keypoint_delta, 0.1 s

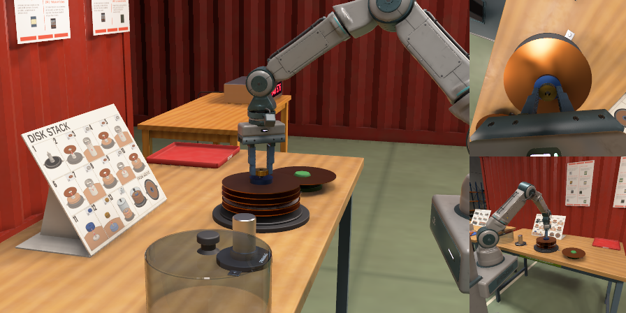R 65 424 1561, 0 100 0, -96 0 -27, 34. Base. Camera 547, 0 24 97, 100 0 0

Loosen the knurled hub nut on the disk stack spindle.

R500500500462500498538500499 B500500500
